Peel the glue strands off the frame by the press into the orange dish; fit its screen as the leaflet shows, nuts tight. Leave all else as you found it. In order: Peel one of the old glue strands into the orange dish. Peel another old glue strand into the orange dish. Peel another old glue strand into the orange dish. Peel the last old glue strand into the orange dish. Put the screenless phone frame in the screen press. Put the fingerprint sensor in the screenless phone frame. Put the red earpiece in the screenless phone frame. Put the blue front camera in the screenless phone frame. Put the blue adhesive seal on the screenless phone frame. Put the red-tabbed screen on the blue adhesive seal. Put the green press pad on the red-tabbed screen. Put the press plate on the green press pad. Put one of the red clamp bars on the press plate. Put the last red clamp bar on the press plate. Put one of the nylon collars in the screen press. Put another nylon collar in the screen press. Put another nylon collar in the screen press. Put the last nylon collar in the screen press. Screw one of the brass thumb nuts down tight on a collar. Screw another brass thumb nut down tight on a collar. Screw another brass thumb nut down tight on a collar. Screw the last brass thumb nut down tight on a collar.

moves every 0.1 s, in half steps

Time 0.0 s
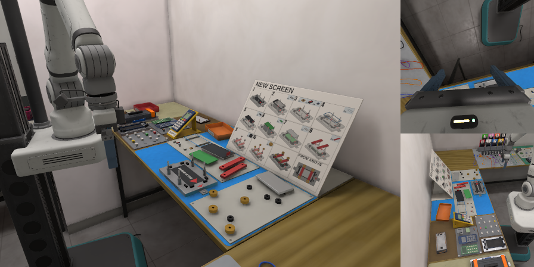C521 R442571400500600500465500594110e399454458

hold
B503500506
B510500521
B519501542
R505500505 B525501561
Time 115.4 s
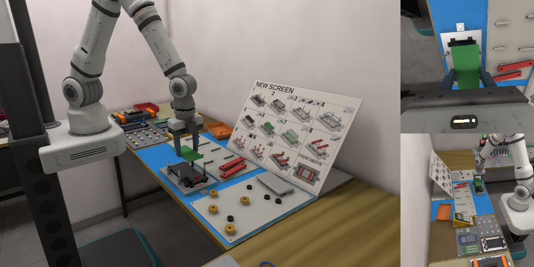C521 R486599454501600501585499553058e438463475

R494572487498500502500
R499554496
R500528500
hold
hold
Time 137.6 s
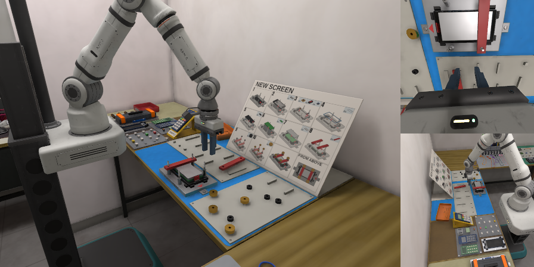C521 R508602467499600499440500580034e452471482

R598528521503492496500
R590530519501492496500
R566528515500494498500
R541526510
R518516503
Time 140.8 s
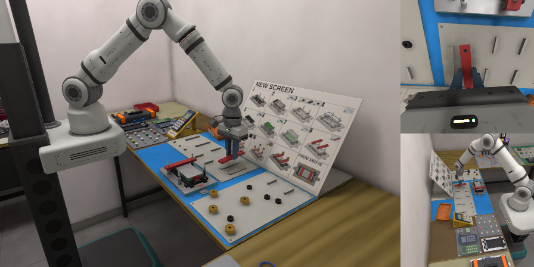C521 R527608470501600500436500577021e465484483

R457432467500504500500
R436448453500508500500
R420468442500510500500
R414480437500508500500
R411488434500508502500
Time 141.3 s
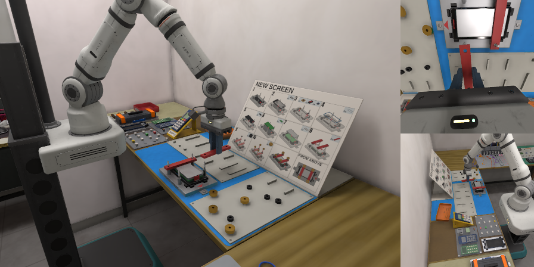C521 R510598458501600500441501581021e451471478

R411490434500510502500
R413496436500510502500
R422502442500510500500
R445514459
R470524478
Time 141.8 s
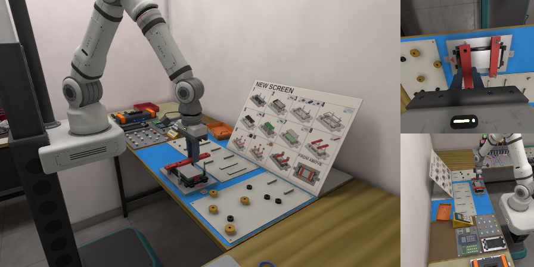C521 R491599444501600500447500585021e441466470

R487520491
hold
hold
hold
hold
R502502500
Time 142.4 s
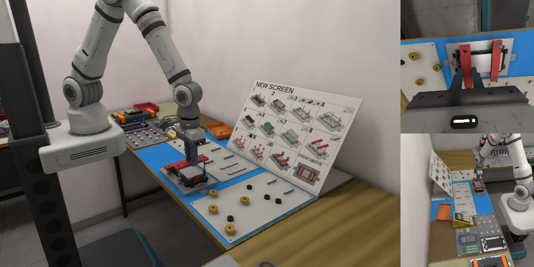C521 R491601444501600500447500585021e442467469

R502506500
R502510500
R500510500
R500510500
R500510500
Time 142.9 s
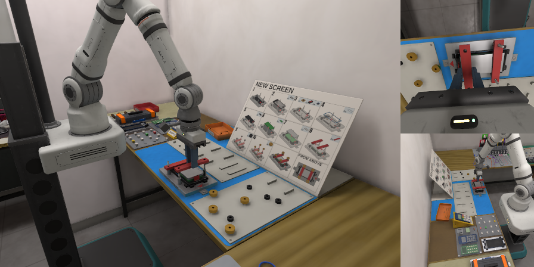C521 R491603444501600500447500585021e443468469

R500512500
R500512500
R498510500
R500510500
R500510500
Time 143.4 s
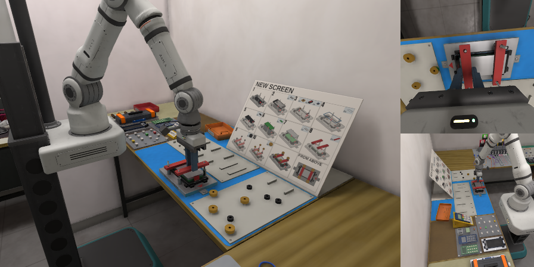C521 R491606444501600500447500585021e445470468

R500512500
R500510500
R500510500
R500500500
hold
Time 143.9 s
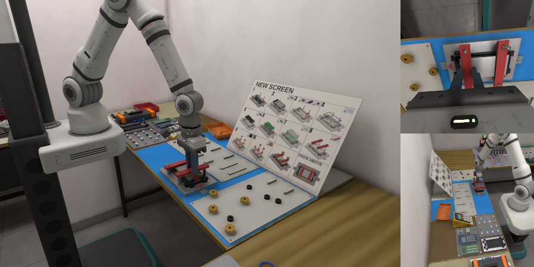C521 R491608444500600500447500585021e446471467

hold
hold
R500498500
hold
hold
R500504500
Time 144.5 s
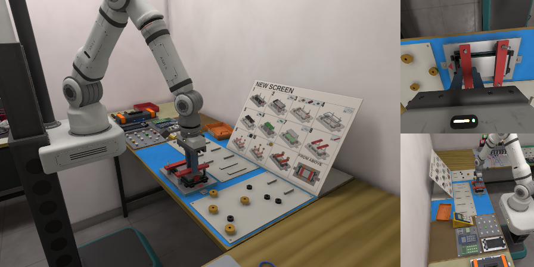C521 R491608444501600500447500585021e446471467

R500508500
R500512500
R500498500
hold
hold
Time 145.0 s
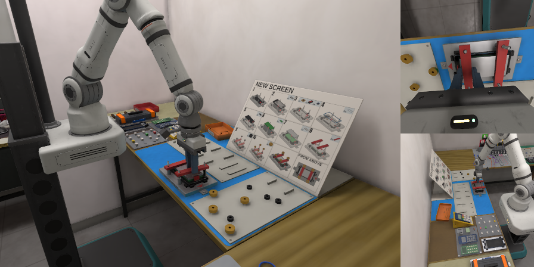C521 R491608444501600500447500585021e446471467

hold
hold
hold
R500498502500500498500
R500498502505500493500
R498500502506500491500
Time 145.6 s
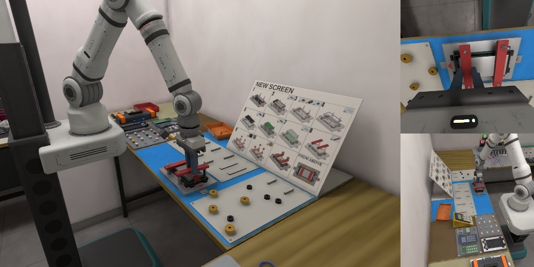C521 R491608444504600502447500585021e445471467

R498506500
R500512502
R502512502
R500508500
hold
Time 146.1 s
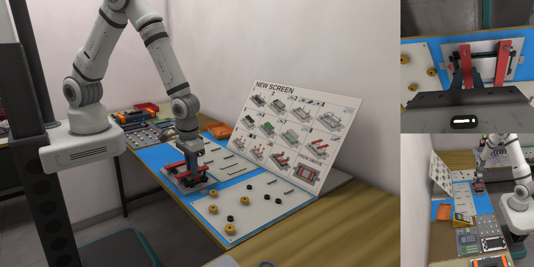C521 R491610444505600503447500585021e446471466

hold
R500500500500500500500
hold
hold
R500500500500500500510
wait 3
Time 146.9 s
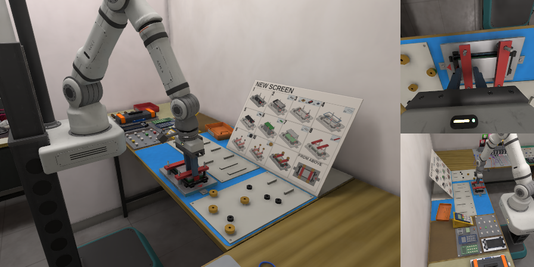C521 R491610444506600503447500585031e446471465

hold
hold
R500482500
R504462499
R523446494500500500497
R547450489
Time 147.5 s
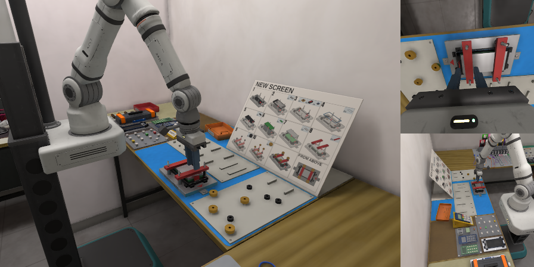C521 R493602443506600503447500585028e443469467

R577468480500500502500
R592492475497500504500
R601510473497500504500
R603518475497500504500
R601518475497500504500
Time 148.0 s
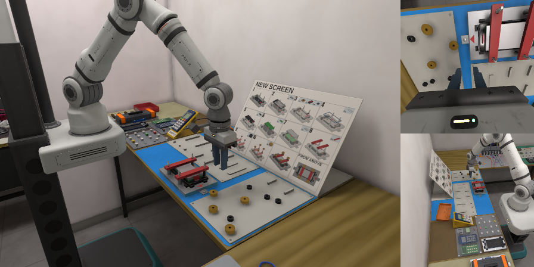C521 R517602437502600501447500585028e453477466

R601520475
R596524476498500502500
R584528477498500502500
R558530485
R532530492
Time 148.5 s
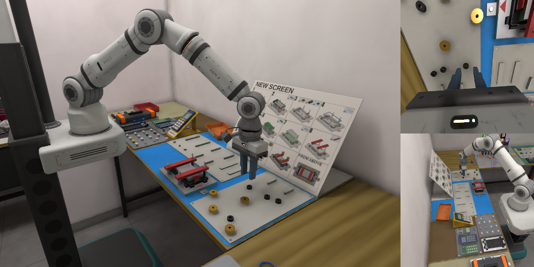C521 R536608432500600500447500584028e466495463

R511520496
R502508498
hold
hold
hold
R500516500
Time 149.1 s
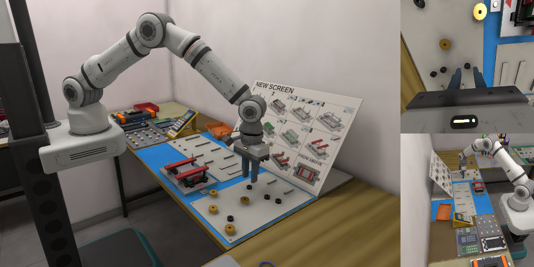C521 R537610432501600500447501585028e468497462

R500534500
R500542502
R502534500
R500520500
R500508500
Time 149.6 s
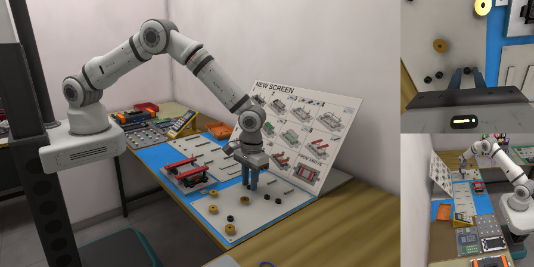C521 R537618432501600500447500585028e470502462

hold
hold
hold
R500500500500500500485
hold
hold
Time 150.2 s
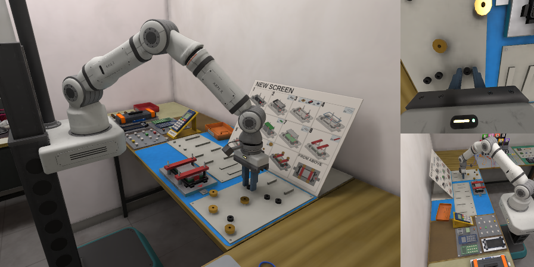C521 R537618432501600500447501585020e470502462

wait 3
R500500500500500500496
hold
hold
R496480499
R487460504
R461446513
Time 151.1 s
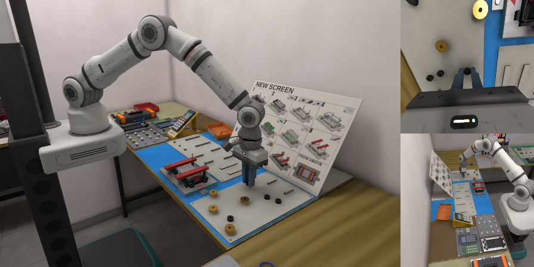C521 R536613432501600500447501585017e469499462

R430448523
R409454529
R398460531
R394464532
R396466533
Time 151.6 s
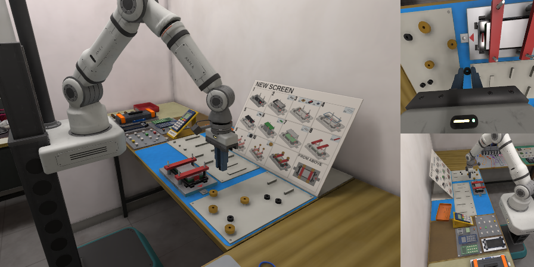C521 R512603440501600499447501585017e455479467

R395464535
R395466535
R396464533
R396466533
R395466535
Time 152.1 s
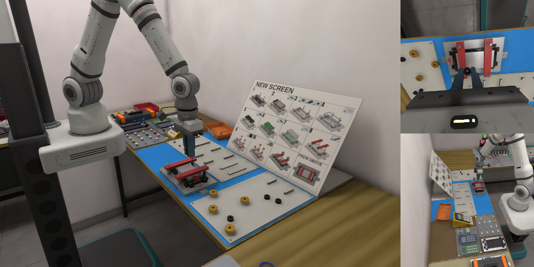C521 R487594448501600500447501585017e437463473

R398474533
R411502528
R433534522
R463550513
R485546505
